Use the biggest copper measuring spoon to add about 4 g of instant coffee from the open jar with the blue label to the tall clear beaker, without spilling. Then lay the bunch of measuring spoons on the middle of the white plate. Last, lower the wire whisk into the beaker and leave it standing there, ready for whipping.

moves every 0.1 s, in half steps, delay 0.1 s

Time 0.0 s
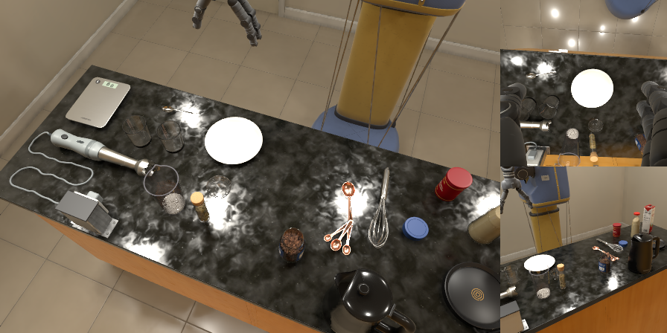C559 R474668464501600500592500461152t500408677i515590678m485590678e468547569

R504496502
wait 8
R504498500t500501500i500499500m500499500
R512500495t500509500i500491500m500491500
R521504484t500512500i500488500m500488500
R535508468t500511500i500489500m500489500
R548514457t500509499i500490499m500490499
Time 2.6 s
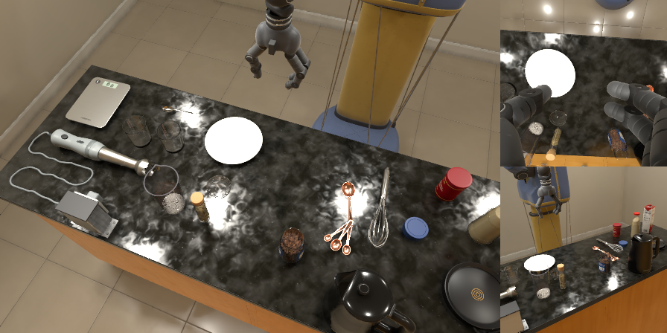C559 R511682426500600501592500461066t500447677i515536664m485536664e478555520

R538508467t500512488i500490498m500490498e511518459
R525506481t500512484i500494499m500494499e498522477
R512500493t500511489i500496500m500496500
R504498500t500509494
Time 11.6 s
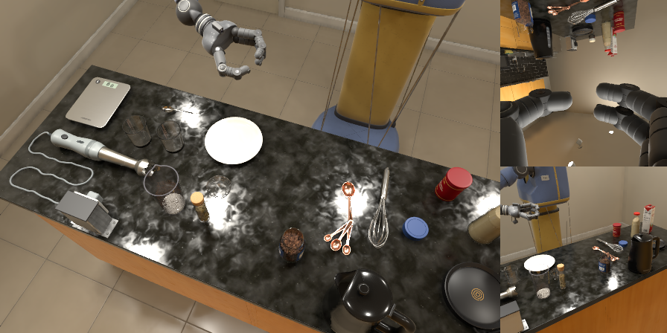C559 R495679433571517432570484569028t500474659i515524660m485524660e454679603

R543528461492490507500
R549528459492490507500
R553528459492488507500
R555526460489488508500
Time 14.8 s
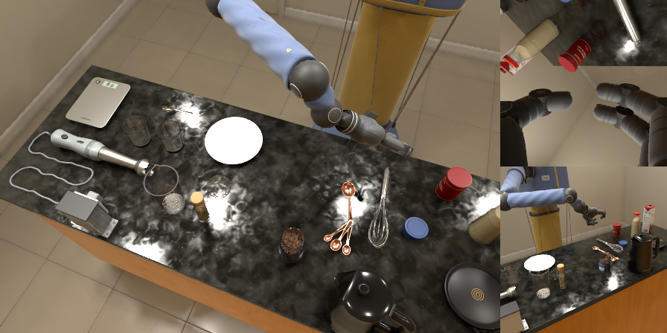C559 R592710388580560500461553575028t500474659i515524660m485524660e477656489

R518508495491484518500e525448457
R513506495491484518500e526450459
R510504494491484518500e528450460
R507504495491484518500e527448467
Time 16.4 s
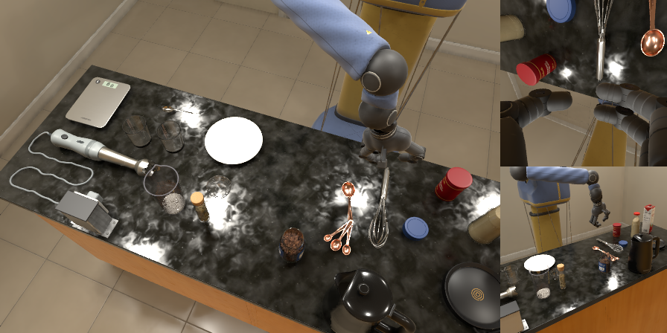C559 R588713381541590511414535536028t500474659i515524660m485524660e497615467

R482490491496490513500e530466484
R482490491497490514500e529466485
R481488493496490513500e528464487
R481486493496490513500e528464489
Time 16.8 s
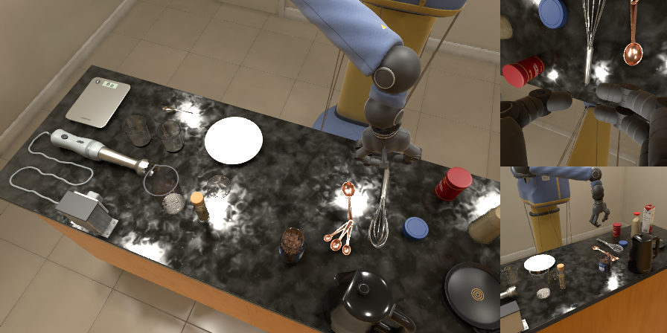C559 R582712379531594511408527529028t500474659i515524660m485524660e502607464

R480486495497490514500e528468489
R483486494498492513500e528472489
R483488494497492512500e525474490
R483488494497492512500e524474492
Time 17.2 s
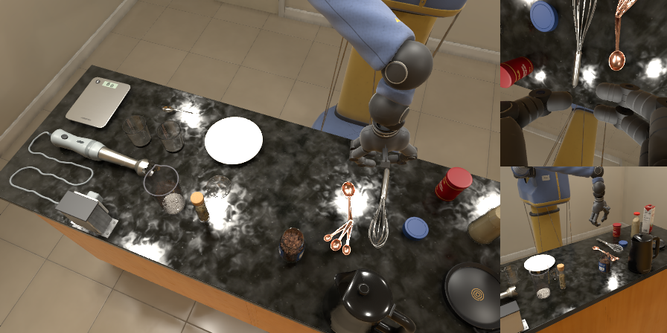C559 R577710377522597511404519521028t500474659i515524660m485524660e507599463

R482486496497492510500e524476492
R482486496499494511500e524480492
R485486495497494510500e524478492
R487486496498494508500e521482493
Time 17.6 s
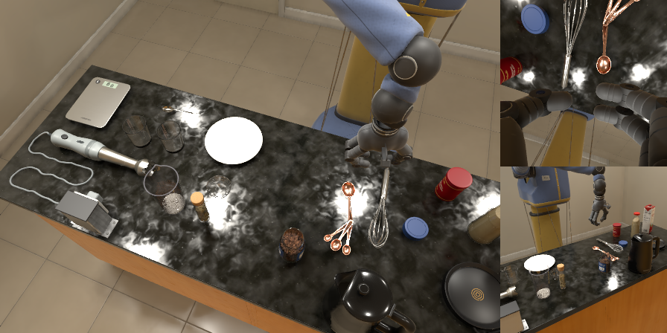C559 R572707375513599510402511515028t500474659i515524660m485524660e512591462

R486486497498494508500
R486486497498496508500
R487488498498496508500
R490490497499496506500
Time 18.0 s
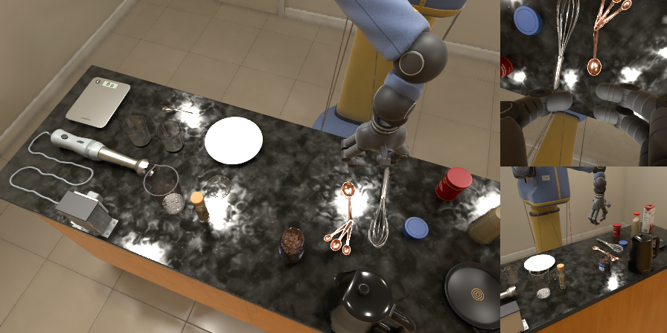C559 R568705374507599509401506511028t500474659i515524660m485524660e514587462

R493490496499496506500
R493488496499496506500
R494490499500496504500e520490492
R495492502500498504500
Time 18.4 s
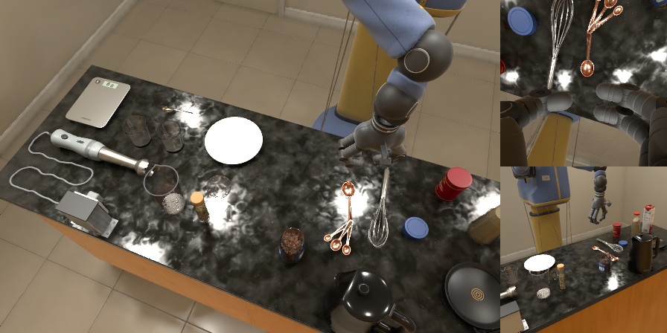C559 R565703373503600509400502508028t500474659i515524660m485524660e517584462

R496492500
R498492499499498502500
R500494500
R502496501
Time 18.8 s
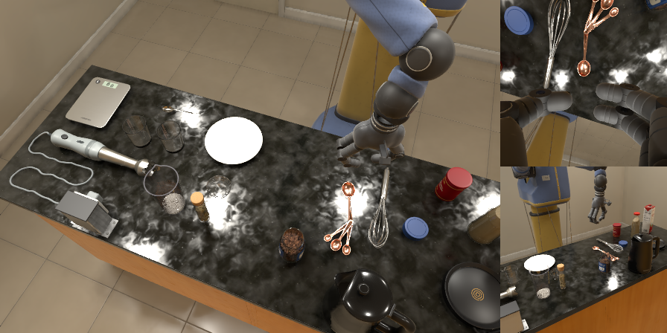C559 R564702373501600509400501507028t500474659i515524660m485524660e518583462

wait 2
R502506496
R502516492
R502534481
R503552470
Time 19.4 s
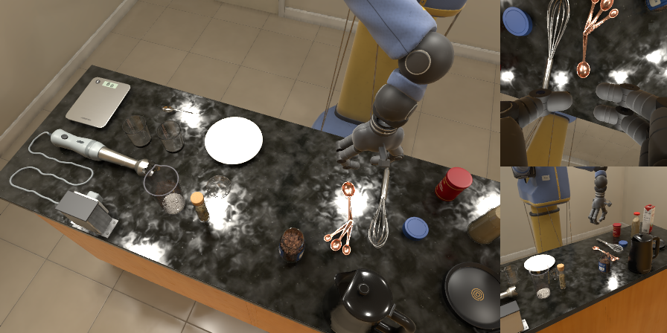C559 R564704372501600509400501507028t500474659i515524660m485524660e518584461

R502568463
R502574459499498502500
R503578466
R503576475
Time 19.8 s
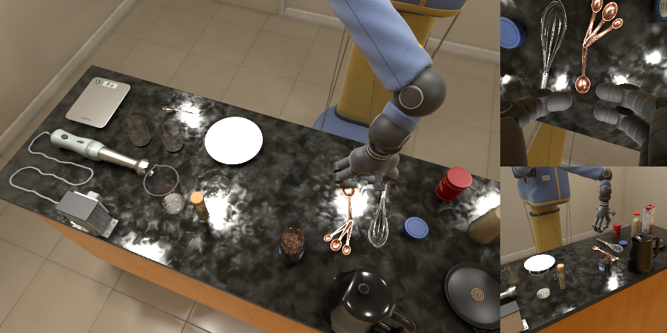C559 R564721363501600510400500506028t500474659i515524660m485524660e527598452

R501572485
R501570494
R504566497
R503560499
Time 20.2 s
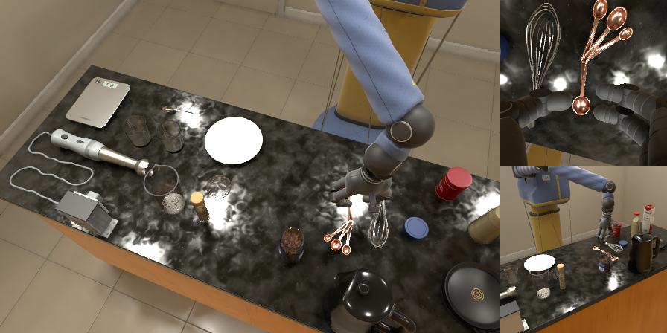C559 R563737359501600509400500506028t500474659i515524660m485524660e530609449

R502544501
R504524502
R503508504
hold
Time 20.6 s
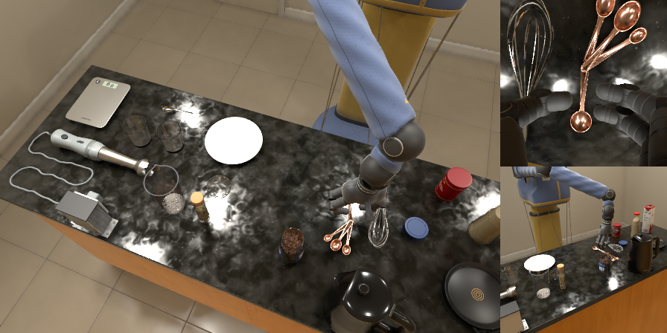C559 R564746359501600509400500506028t500474659i515524660m485524660e530614448

hold
hold
R503508499
R504518497
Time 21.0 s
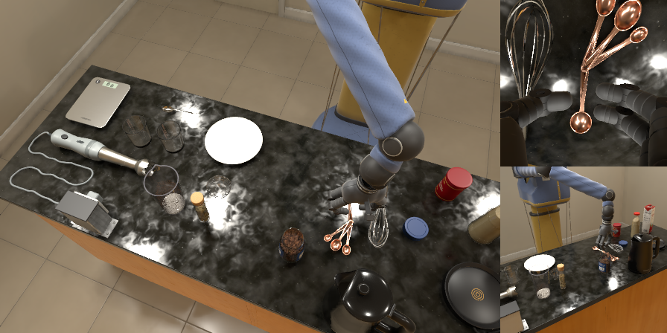C559 R563746359501600509400500506028t500474659i515524660m485524660e530614448

R505524498
R505526498
R504522500
R504516500
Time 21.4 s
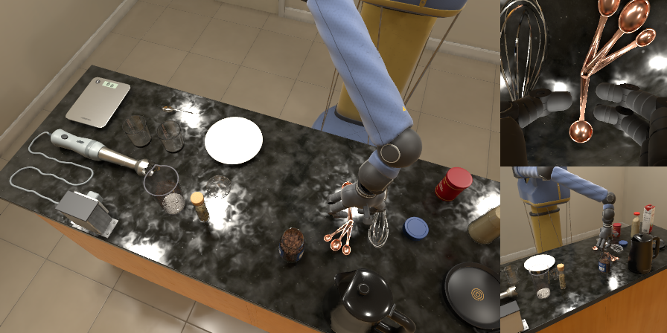C559 R564753358501600509400500506028t500474659i515524660m485524660e532619447

R504512500
R504512502
R501510503
R501508503
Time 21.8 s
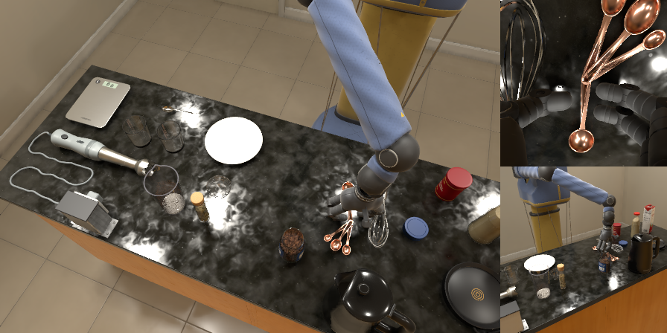C559 R564756358501600509400500506028t500474659i515524660m485524660e533621446

R502504501
hold
hold
hold
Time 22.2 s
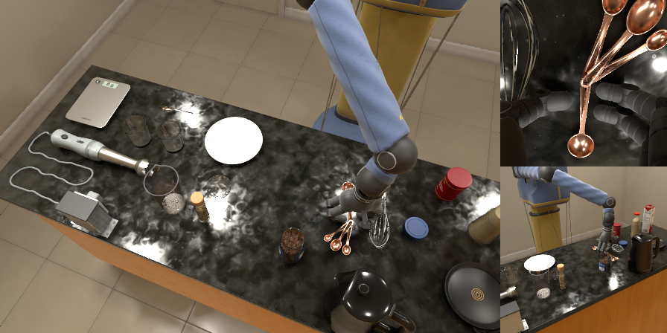C559 R564757358501600509400500506028t500474659i515524660m485524660e533622446

R503500504
R503502504
hold
R502498501
hold
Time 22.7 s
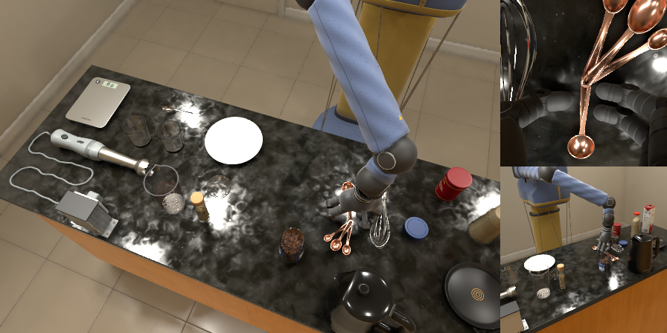C559 R564758358501600509400500506028t500474659i515524660m485524660e533622446

hold
R504500502
R504502502
hold
hold
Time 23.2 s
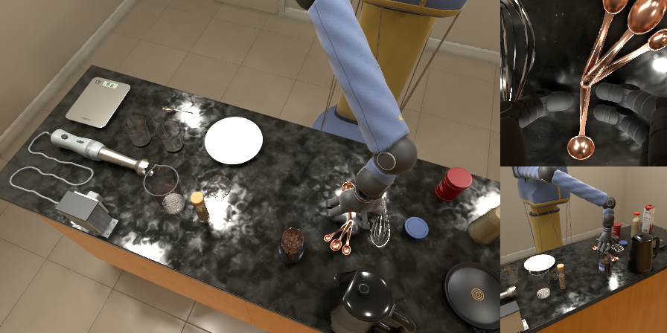C559 R564758358501600508400500506027t500474659i515524660m485524660e533622446

R504502502
R504504502
R504504502
hold
hold
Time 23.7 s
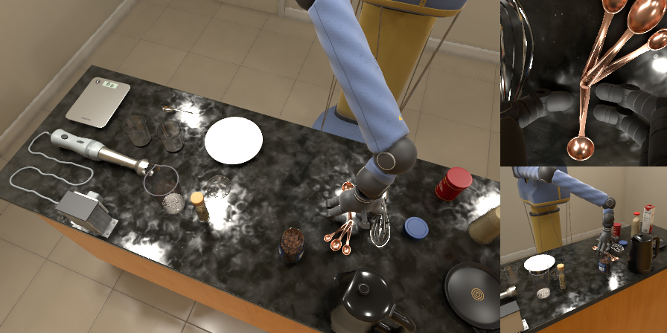C559 R564758358500600508400500506027t500474659i515524659m485524660e533622446

R504498502t500504500i500496501m500495500
R504494502
R504494502i500496501m500495500
Rt500503500i500495501m500495500
Rt500503500i500495500m500495500
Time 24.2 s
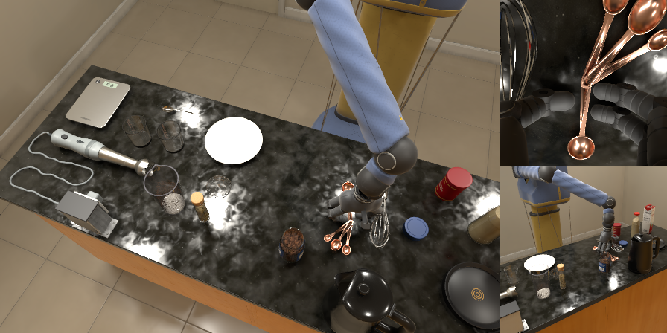C559 R564758358501600509400500506019t500478659i515520660m485519660e533622446

Rt500503500i500495500m500495500
R501496503t500504500i500494500m500495500
Rt500504500i500495500m500495500
R504496502t500504500i500495500m500495500
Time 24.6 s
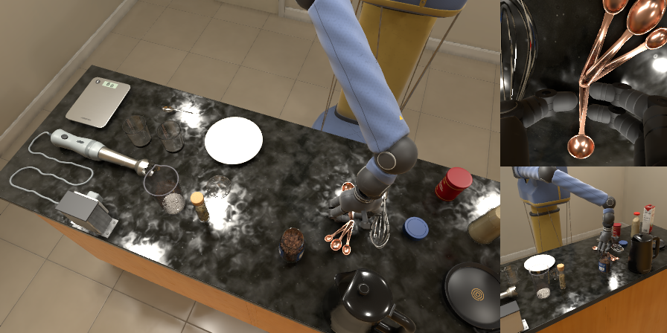C559 R564758358501600509400500506011t500481659i515515660m485515660e533622446

R504496502t500504500i500494500m500495500
Rt500500499i500498499m500499499
Rt500503498i500497498m500497498
Rt500503497
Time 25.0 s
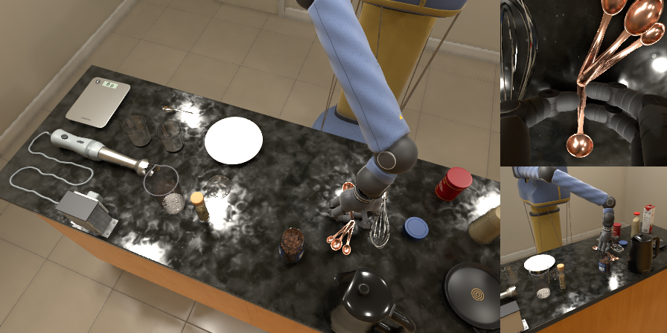C559 R564757358501600509400500506005t500484659i515511661m485511661e533622446

Rt500505498i500497498m500497499
hold
Rt500504498i500496498
R502496501
hold
R504496502
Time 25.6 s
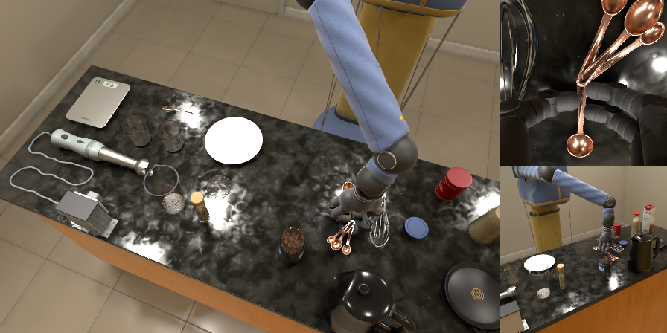C559 R564757358501600509400500506004t500484659i515511661m485510660e533622446

R504494502
hold
R503494504
R503492504
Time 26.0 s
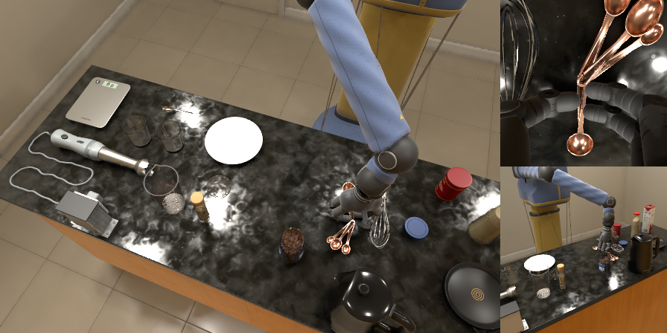C559 R564757358501600509400500506004t500484659i515511661m485510660e533621446

R502486501
R502480501
R504470502
R504462502
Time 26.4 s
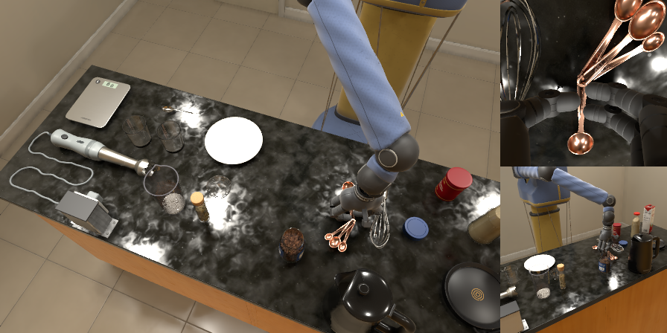C559 R564754358501600509400500506004t500484659i515511661m485510661e532618447

R504462502
R504470502
R504482502
hold
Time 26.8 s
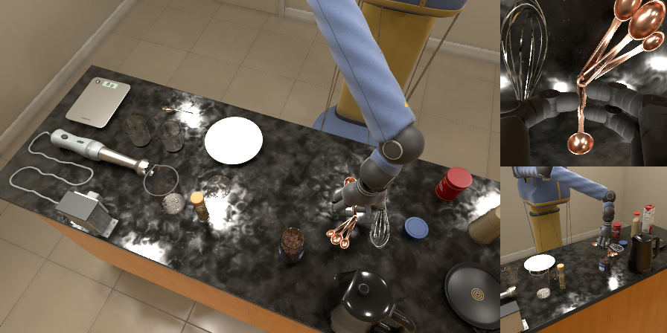C559 R564747358501600508400500506004t500484659i515511661m485510661e531615448

hold
R501498503
hold
hold
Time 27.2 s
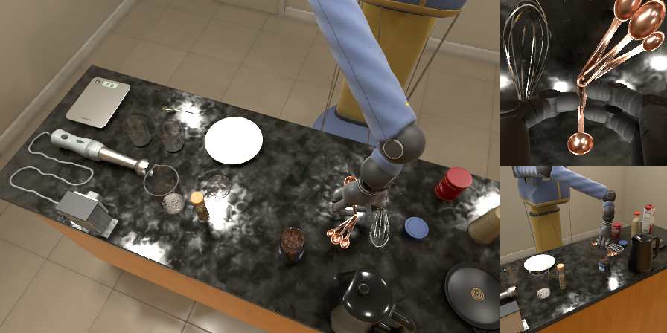C559 R564747358501600509400500506004t500484659i515511661m485510661e531614448

R502486501499500502500
R498472499496502503500
R494450495494502504500
R490430493492504503500
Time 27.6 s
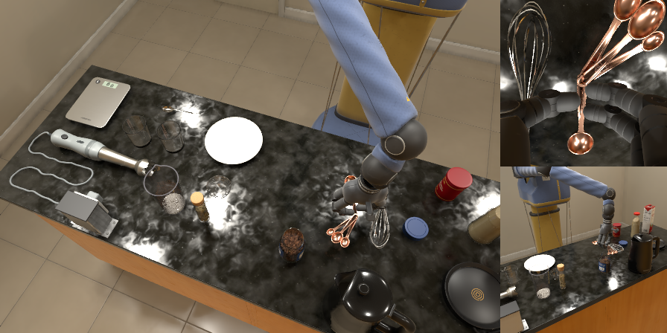C559 R563741357499600506400499507004t500484659i515511661m485510661e530610449

R488410492491504505500
R486400491489504508500
R484398488485506508500
R477400482483506507500
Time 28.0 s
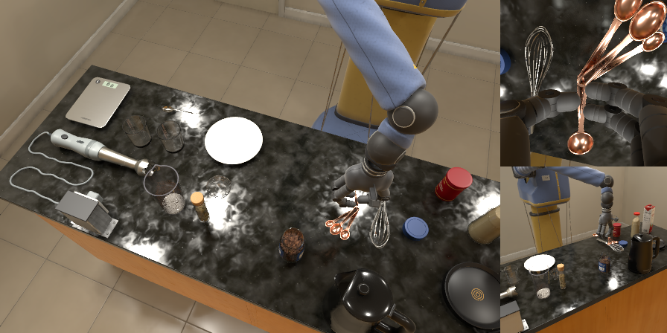C559 R559721354494600497401495511004t500484659i515511661m485510661e524596454

R469408476479508507500
R459420469471510508500
R454440466469510509500
R450456467467510508500
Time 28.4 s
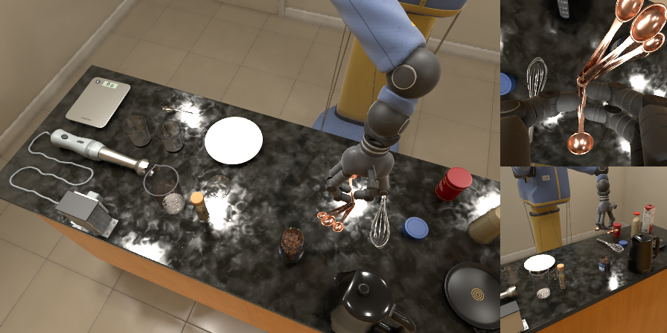C559 R551705348488597480402492518004t500484659i515511661m485510661e519587460

R450468465465508508500t500503499i500495497
R452474466465508508500
R453476468464510509500e462504524
R452478470463510508500e464504523
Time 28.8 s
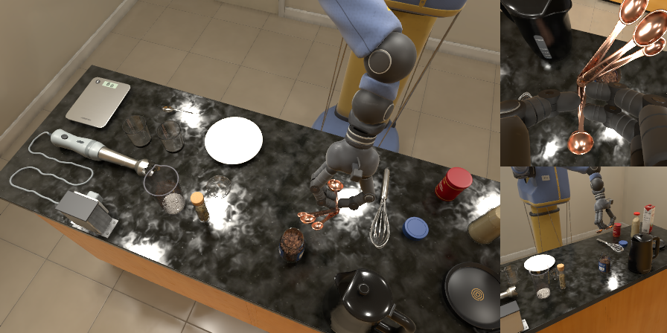C559 R537698339479587455404492528004t500484659i515511661m485510661e507584468

R454480471463508508500
R453480473464508509500
R453482473465508508500
R452486475465510508500
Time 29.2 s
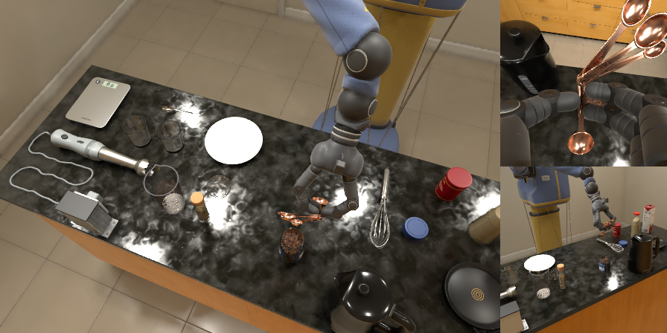C559 R526693331471571436407495537004t500484659i515511661m485510661e500585473

R454496475464510509500
R459508475464508509500
R466528479469508509500e472574498
R472538484475506510500e475584492
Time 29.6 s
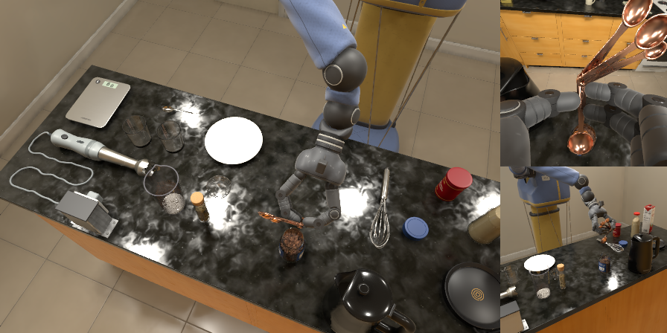C559 R516694325462551423410499544004t500484659i515511661m485510661e494594474

R480534490483504507500
R491520496489502504500
R502508501
hold
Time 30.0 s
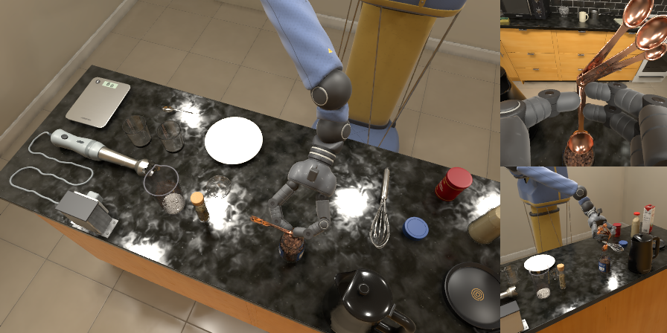C559 R512700323459543420411500546004t500484659i515511660m485510661e493601473

R504496502499500502500
hold
hold
R504506502497500501500
